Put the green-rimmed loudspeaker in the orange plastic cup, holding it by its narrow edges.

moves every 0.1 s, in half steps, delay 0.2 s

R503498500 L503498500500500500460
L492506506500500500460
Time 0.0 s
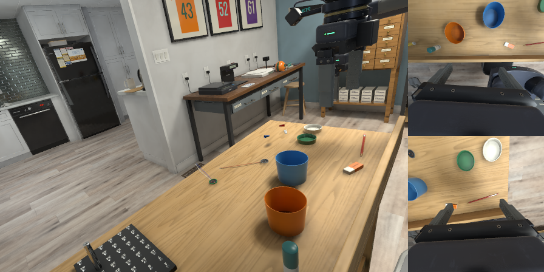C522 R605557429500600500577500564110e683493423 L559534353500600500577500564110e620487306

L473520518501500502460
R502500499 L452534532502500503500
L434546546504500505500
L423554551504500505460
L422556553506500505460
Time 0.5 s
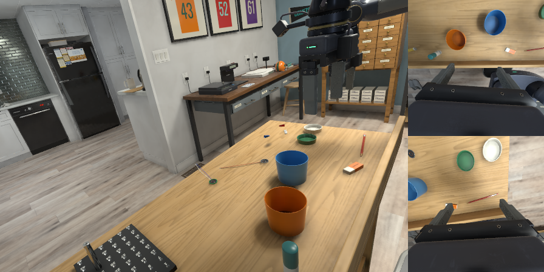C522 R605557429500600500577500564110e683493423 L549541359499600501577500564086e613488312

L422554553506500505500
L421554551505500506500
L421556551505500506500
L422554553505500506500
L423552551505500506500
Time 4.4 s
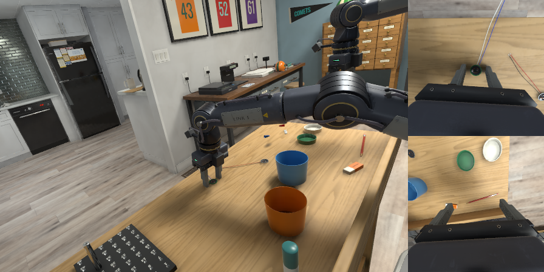C522 R605557429500600500577500564110e683493423 L486603401490599512577500564046e561537356

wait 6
L504496499500500500479
hold
hold
hold
hold
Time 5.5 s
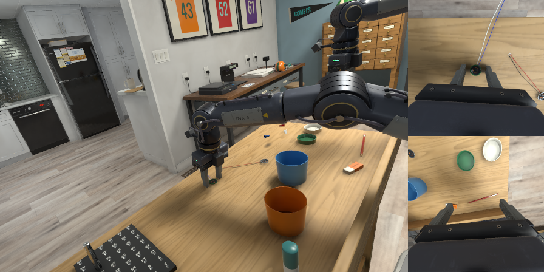C522 R605557429500600500577500564110e683493423 L487603401490599512577500564036e561537356

hold
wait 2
L505474496501500502500
L508448494
L511420489501500502500
L515410486502500503500
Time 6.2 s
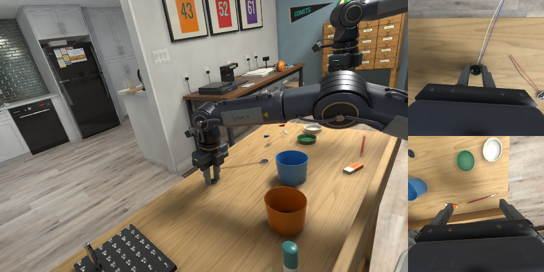C522 R605557429500600500577500564110e683493423 L487600401490599512577500564027e562533355

L523404475501500504500
L535414460500500503500
L547430443
L558454430
L564474423
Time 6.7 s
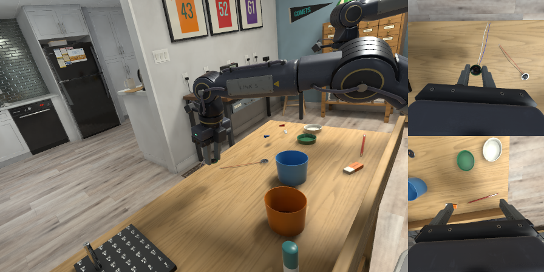C522 R605557429500600500577500564110e683493423 L492578394487598513577502564027e570516346

L566488422500500497500
L567496420
L566498422
L569498419498500497500
L567498420
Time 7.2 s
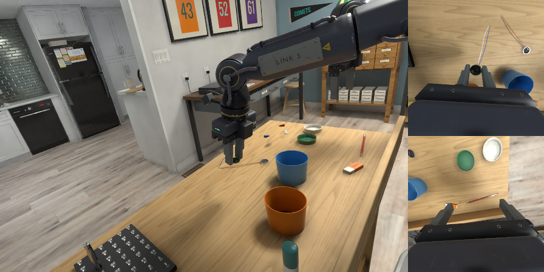C522 R605557429500600500577500564110e683493423 L509573373488598514577501564027e586498328

L566498422
L564502423499500498500
L557510433
L544518449
L526524468
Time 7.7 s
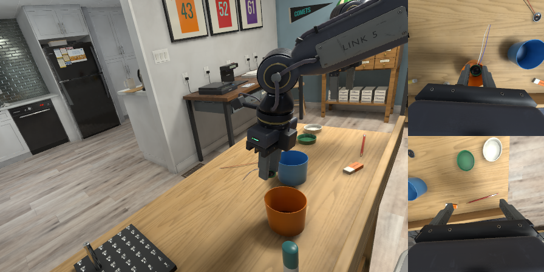C522 R605557429500600500577500564110e683493423 L525574353489599513577500564027e602490316

L512524486
L505516496499500498500
hold
hold
hold
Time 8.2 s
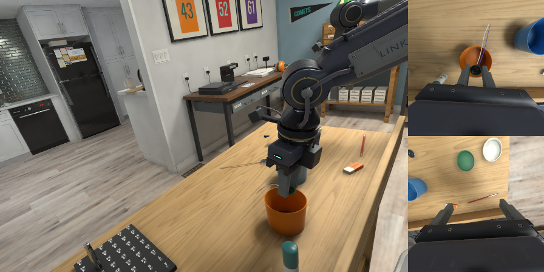C522 R605557429500600500577500564110e683493423 L530580347490599512577500564027e604490315

hold
L500524503
L498552507
L496574508
L495580509
L496572508
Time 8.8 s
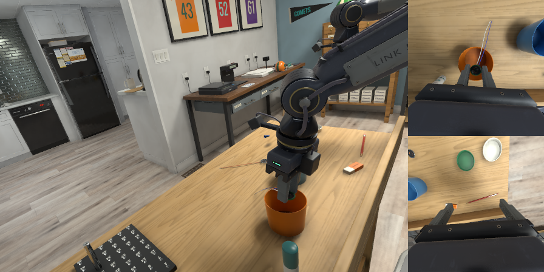C522 R605557429500600500577500564110e683493423 L529587348490599512577500564027e599492317

L496552505
L500532503
L501518502
L501506502
hold
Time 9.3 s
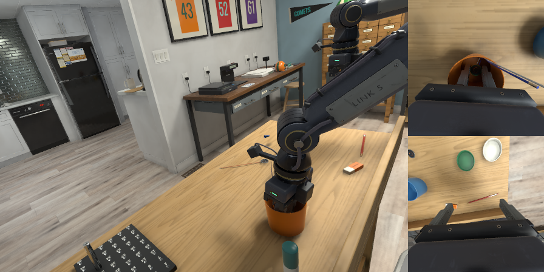C522 R605557429500600500577500564110e683493423 L528602349490599512577500564027e591496320

hold
hold
L502498499500500500506
hold
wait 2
L504488499
